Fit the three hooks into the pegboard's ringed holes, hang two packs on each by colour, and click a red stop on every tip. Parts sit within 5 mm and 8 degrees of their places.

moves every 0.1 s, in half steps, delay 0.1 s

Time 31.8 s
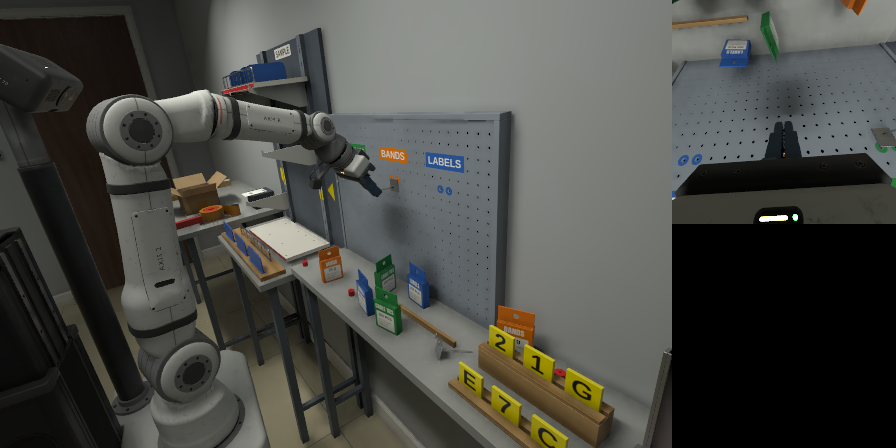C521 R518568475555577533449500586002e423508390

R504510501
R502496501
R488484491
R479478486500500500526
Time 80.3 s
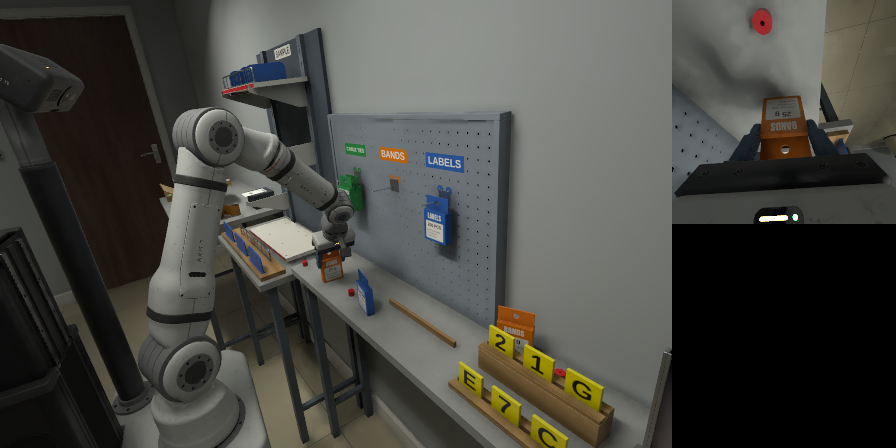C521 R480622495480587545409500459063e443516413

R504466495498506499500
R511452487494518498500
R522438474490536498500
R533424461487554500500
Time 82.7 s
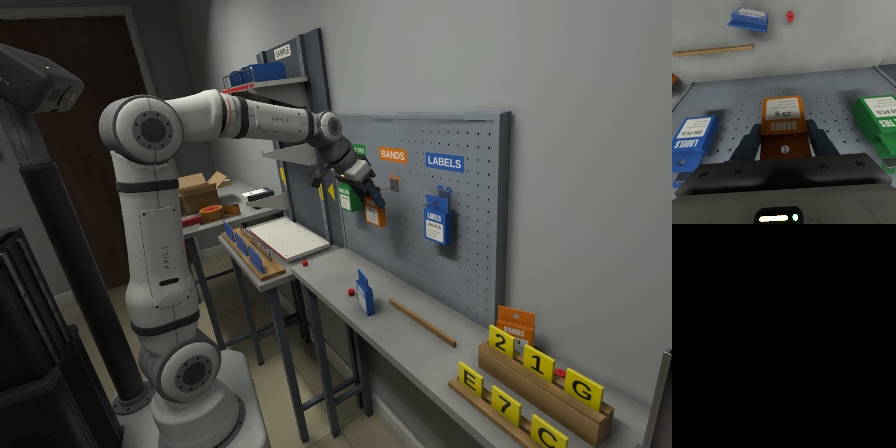C521 R516573474543586526449500586063e425508393

R541504523
R532502518
R521504512
R512504507501500498500
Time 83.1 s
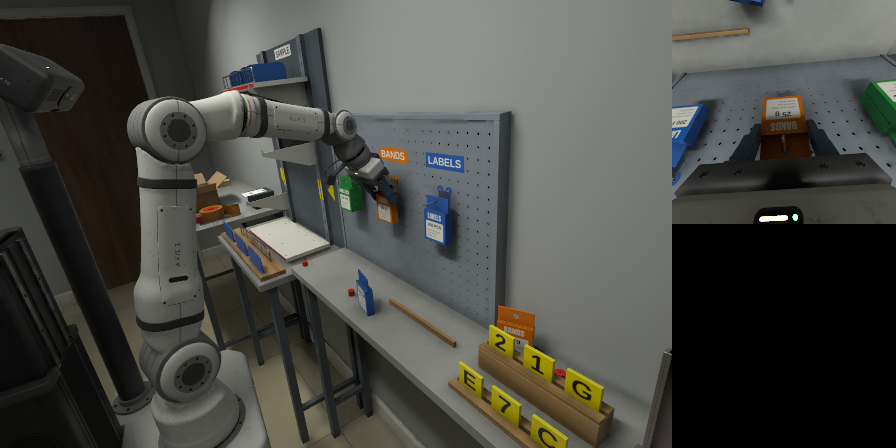C521 R523574479543586526449500586063e432510399

R509502505
R505500504
hold
hold
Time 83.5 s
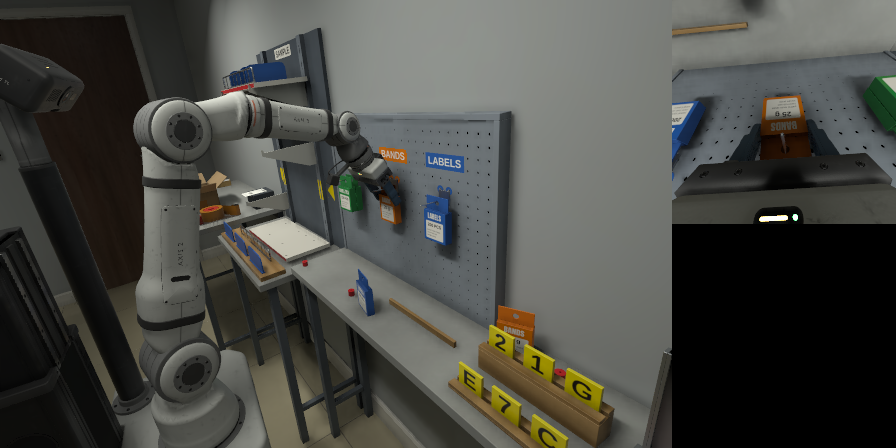C521 R525575480544586526449500586063e434510400

hold
R500500500500500500513
hold
hold
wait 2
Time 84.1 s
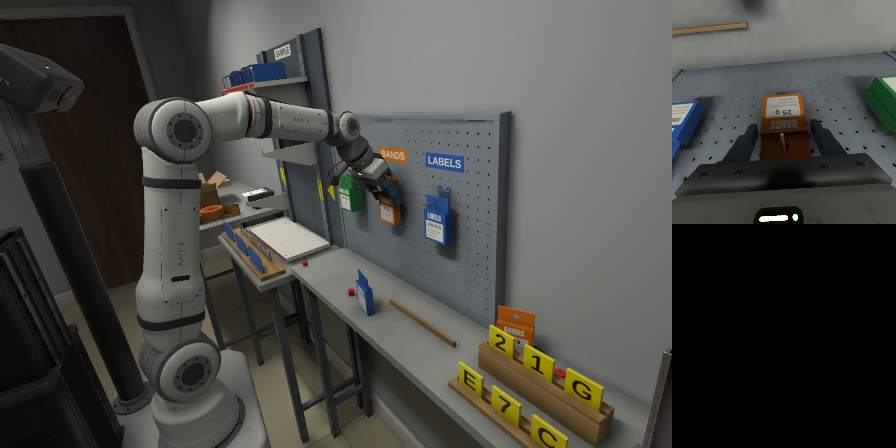C521 R525575480544586526449500586076e434510400

hold
R493496495
R484490490
R472482483500500500514
R463480478
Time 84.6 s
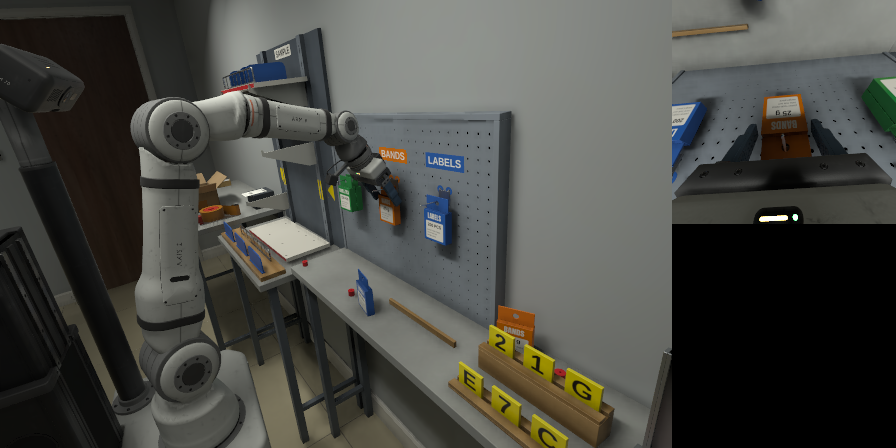C521 R524574479544586526449500586076e432510399

R453498466500504500500
R446526450500508500500
R437556439499512502500
R433576431499516502500
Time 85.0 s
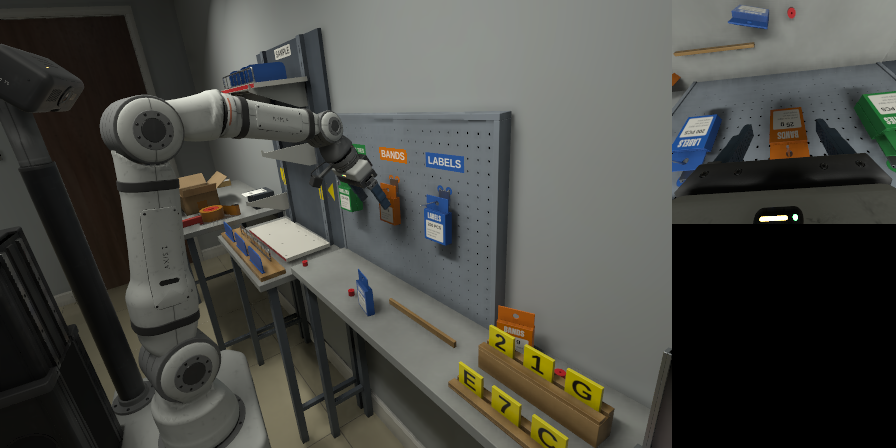C521 R514574472545586525451500587090e424508391

R433588431499520502500
R437594433497520501500
R445592440497516501500
R458584451499512502500
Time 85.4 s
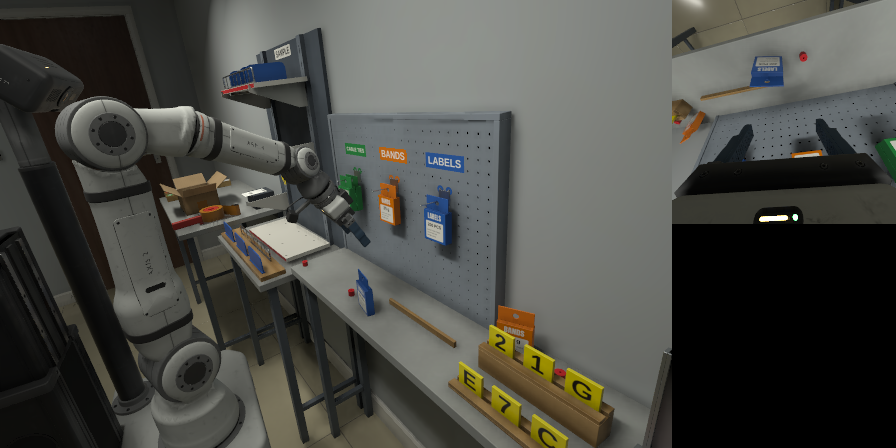C521 R501592457547586519463500593090e415507382

R472566466499510502500
R488546481
R498526493
hold
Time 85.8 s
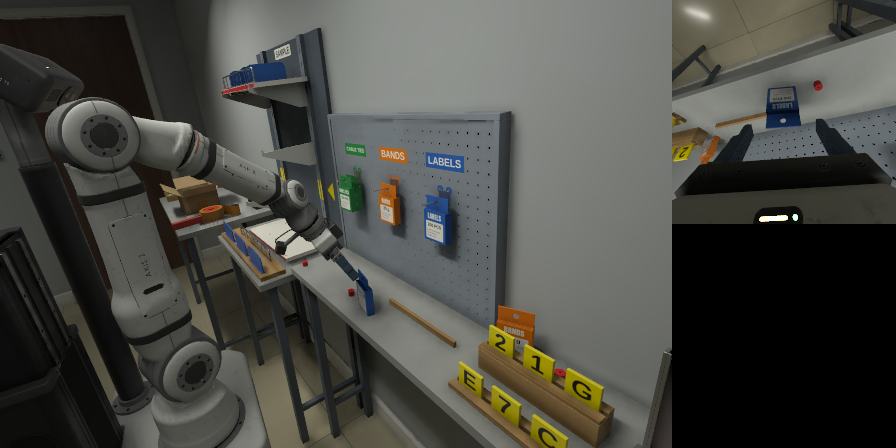C521 R495606450548587515469500595090e414507381

hold
hold
R500500500
R502506501500500500497
R508516503
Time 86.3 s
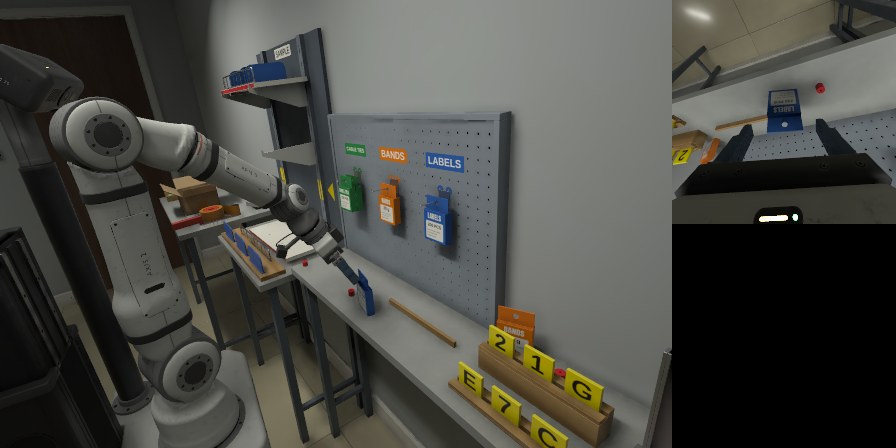C521 R495608449547587515469500595090e415507382

R518530504500502500500
R525544507500502500497
R527548508
R523542506500500500497
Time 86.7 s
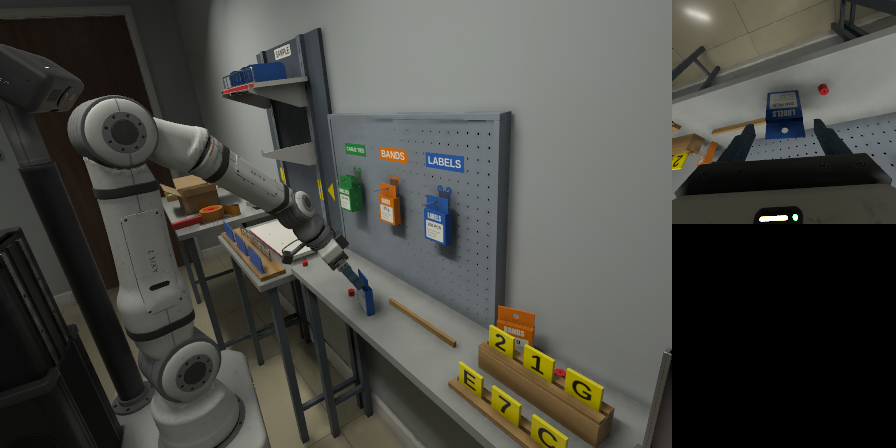C521 R499615451547587515470500595084e422508389

R516532504
R509522503501500498497
R508514503
R506508502
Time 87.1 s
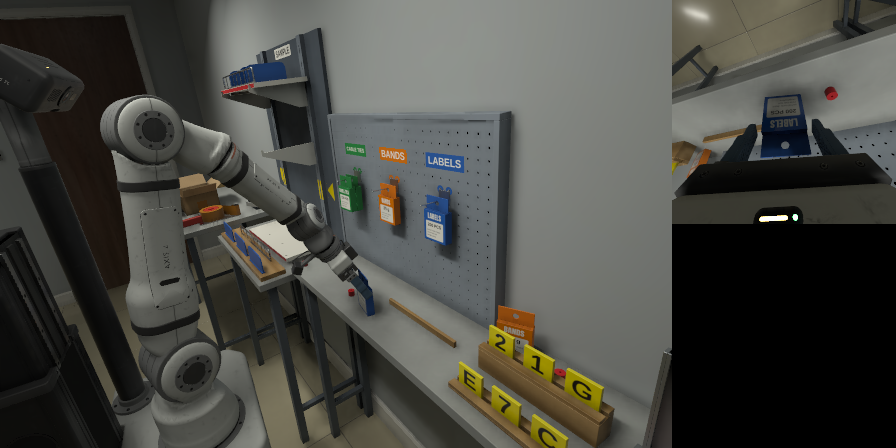C521 R502622452548587515470500595078e427508394

R504504501500500500497
hold
R500500500500502500497
hold
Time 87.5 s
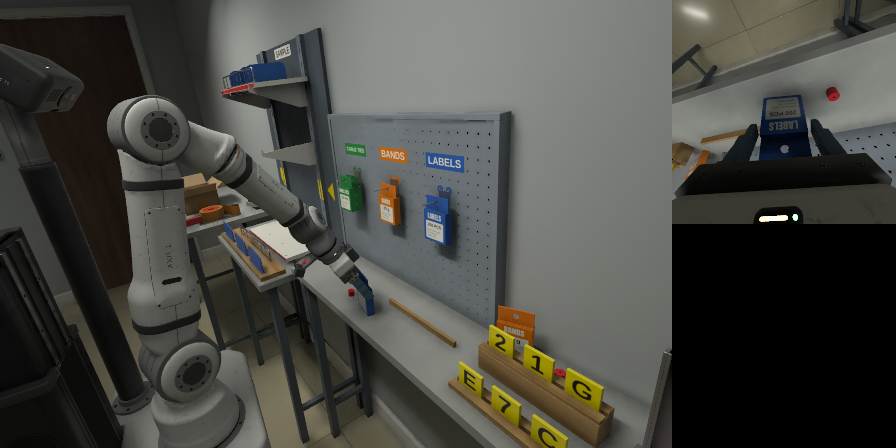C521 R503622452548587515470500596072e427509395

R500500500500500500497
hold
R500500500500500500497
hold
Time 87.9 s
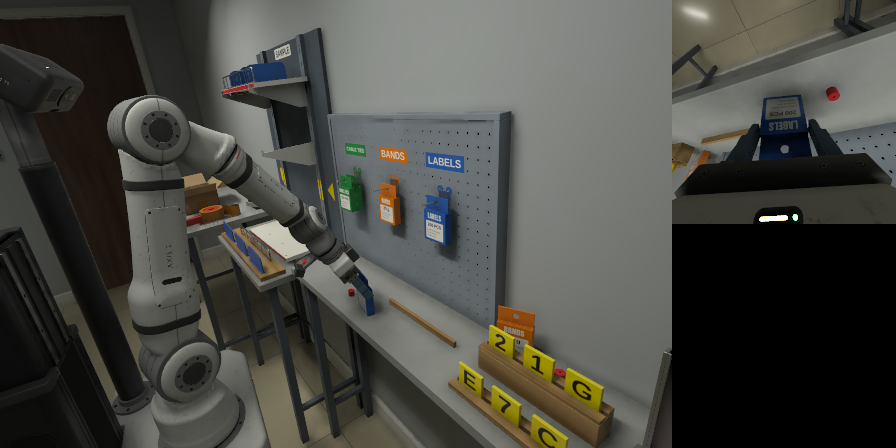C521 R503623452548586515471500596069e427509395

R500500500500500500497
hold
R500500500500500500497
hold
R500492500
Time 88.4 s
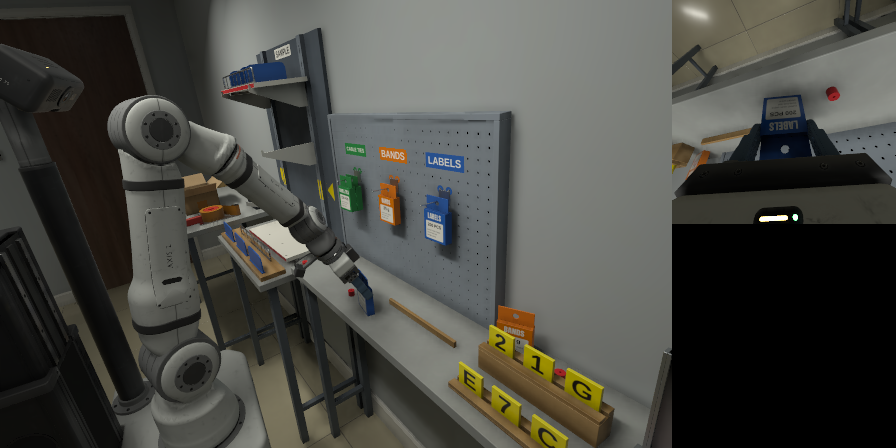C521 R503623452548586515471500596063e427509395

R500480500
R505460493500498500500
R516436485500496500500
R529416474500492500500
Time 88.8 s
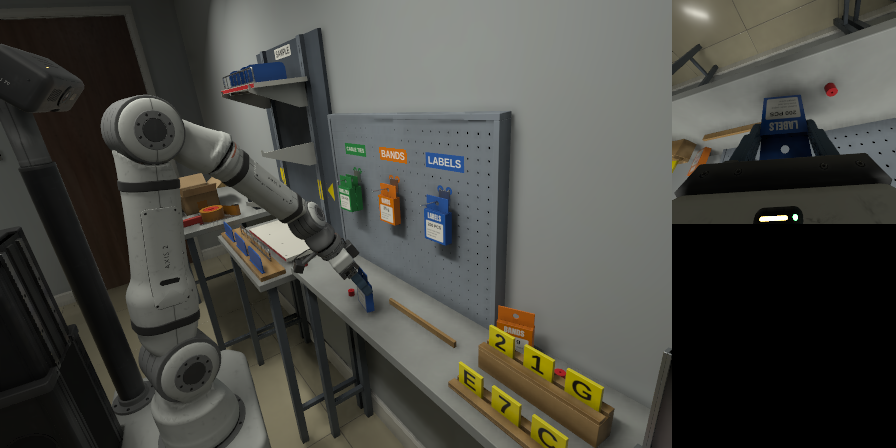C521 R503618452548587515470500595063e425508392

R541404464500488500500
R552400455500486500500
R560404452500484500500
R564406453500484500500
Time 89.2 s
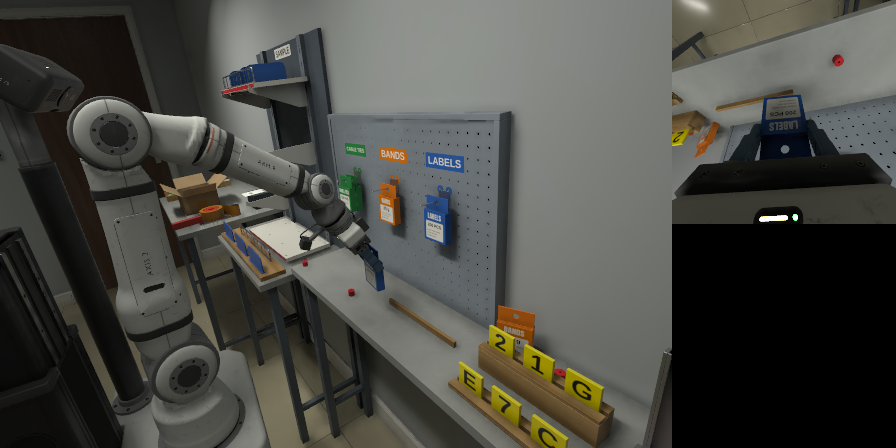C521 R511599444547587518463500593063e417507384

R568408454500484500500
R567416463500484500500
R561432473501488498500
R550454486499492497500
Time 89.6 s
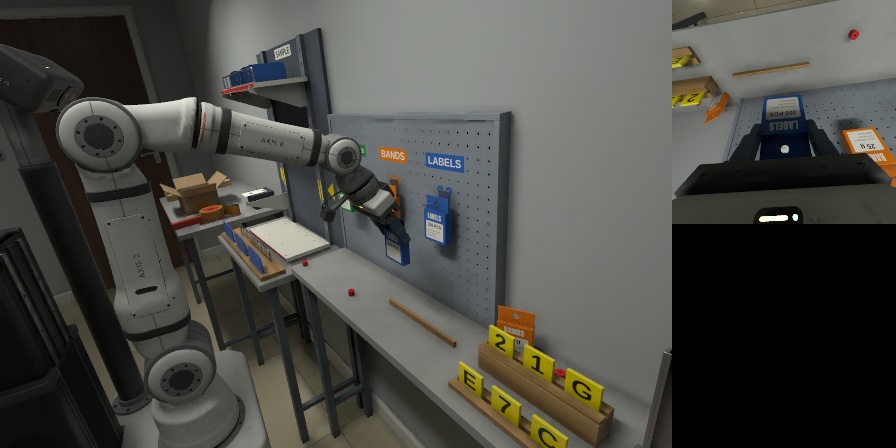C521 R527578434543587525452499588063e419507384

R536474496499496497500
R523488502
hold
hold
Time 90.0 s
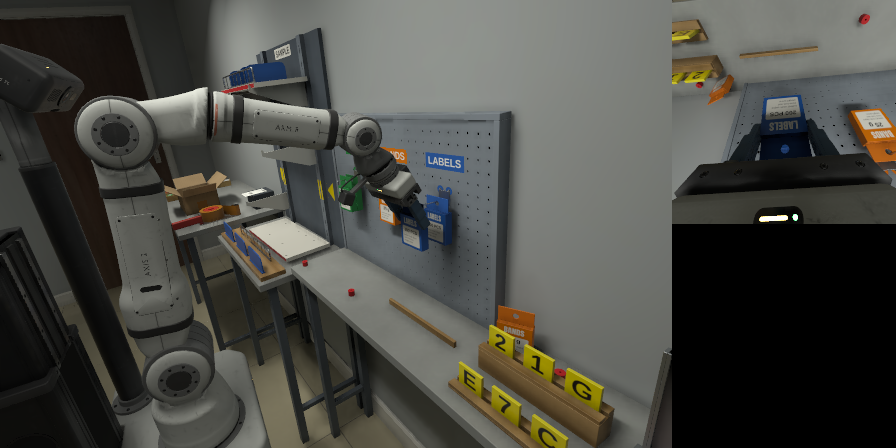C521 R533573433543586526449500586063e422507385

hold
R510502508
R522502515500498500500
R533504520
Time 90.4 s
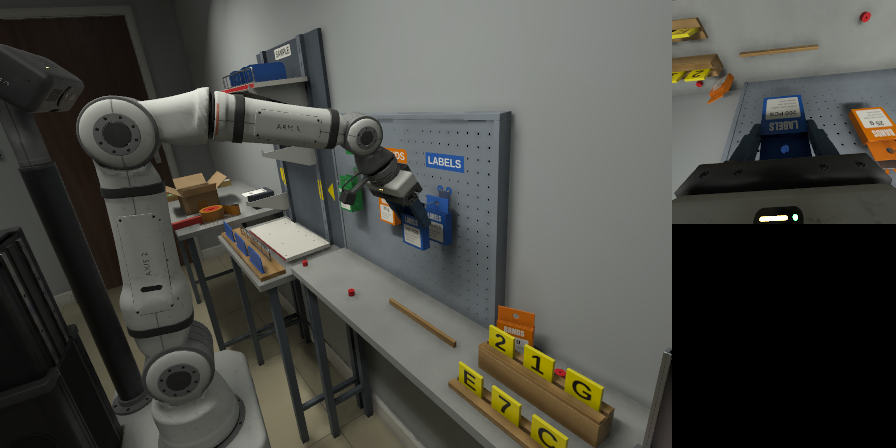C521 R535573434544586526449500586063e425508386

R535502521
R528504517
R521504512
R514504507
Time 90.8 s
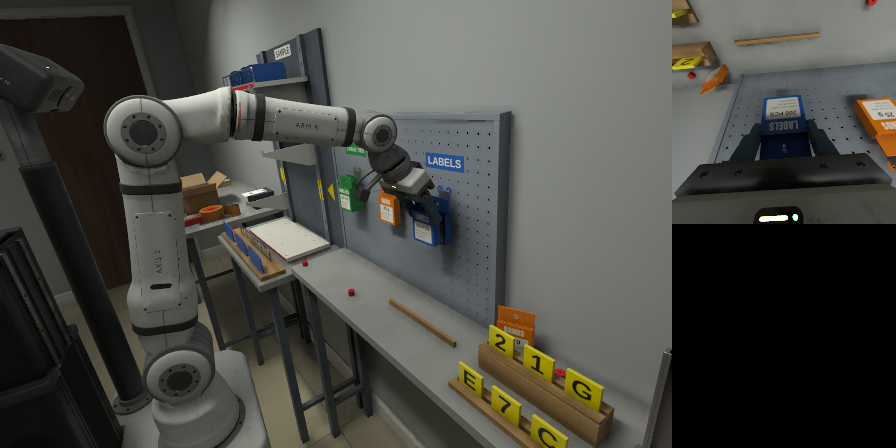C521 R541574438543586526449500586063e430508389

R509502505
hold
hold
R500500500
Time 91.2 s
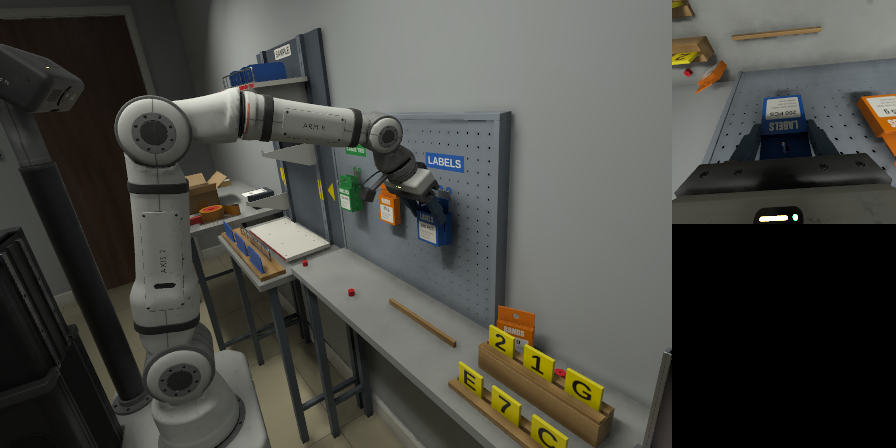C521 R543574439543586526449500586063e432509389

hold
R500500500500500500513
hold
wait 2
R498498499
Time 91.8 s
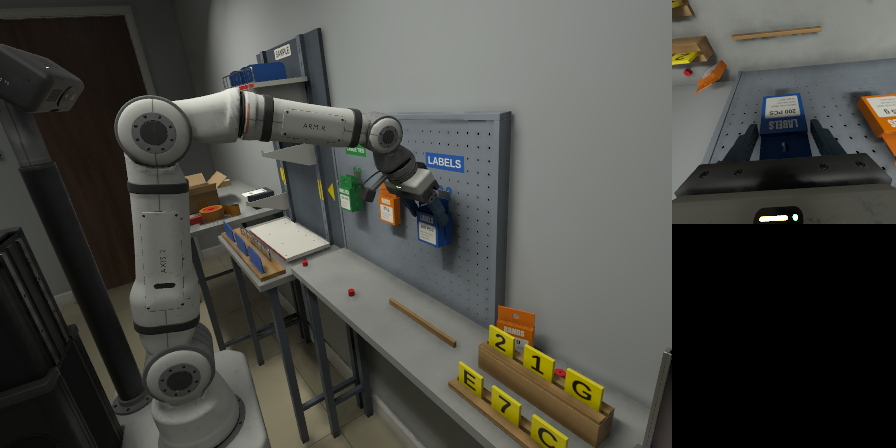C521 R543574439544586526449500586076e432509390

R488492493
R478486485500500500514
R470482478
R472486473500498500500
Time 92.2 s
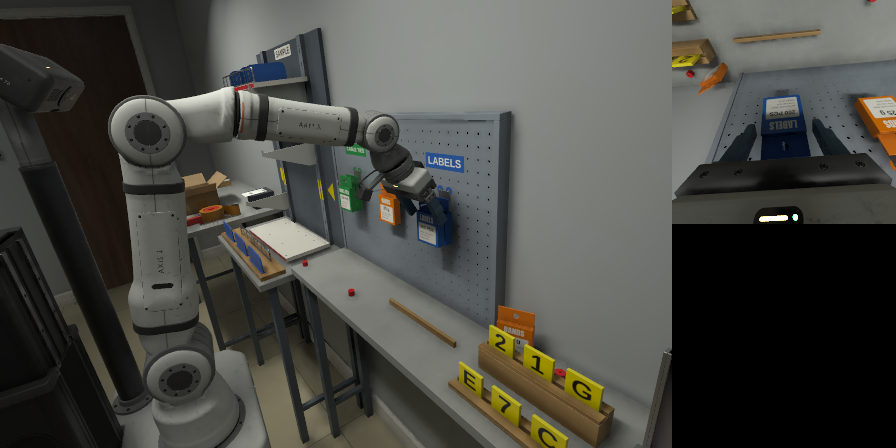C521 R540573438543586526449500586085e430508388

R485510452500492500500
R506538430499486502500
R529558413499480502500
R547568406498476499500
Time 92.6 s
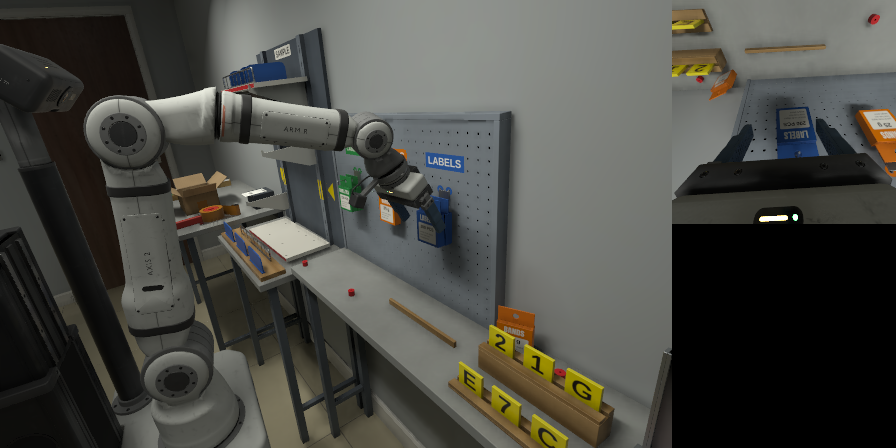C521 R538577426541586529443500582090e427508386

R560570405498474499500
R569568408498474499500
R577570415500474500500
R579570422500476500500
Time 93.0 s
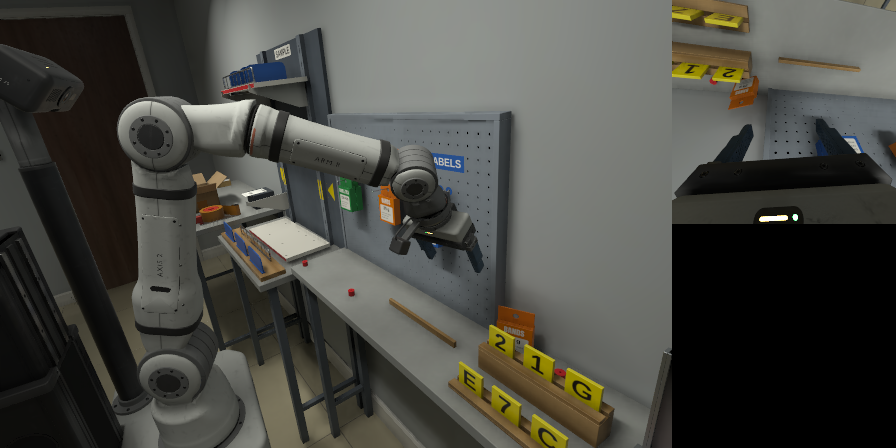C521 R550589408536587535430501571090e440510384

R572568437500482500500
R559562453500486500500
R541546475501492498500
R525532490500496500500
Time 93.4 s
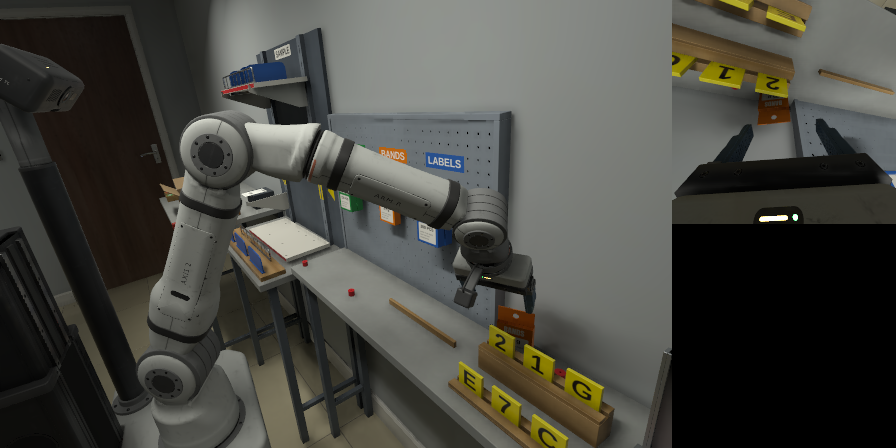C521 R565604395530587540420500560090e462518379

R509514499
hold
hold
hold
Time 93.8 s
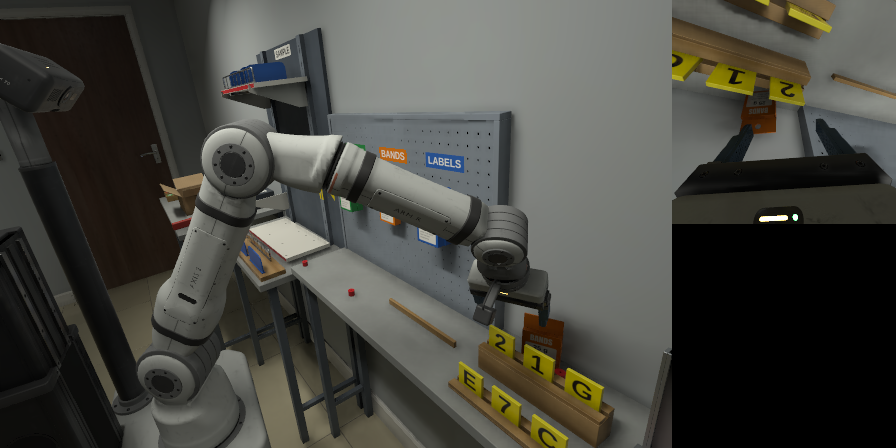C521 R568608393529587541419500559090e466521378

hold
hold
R505488491
R513480481
R534486464
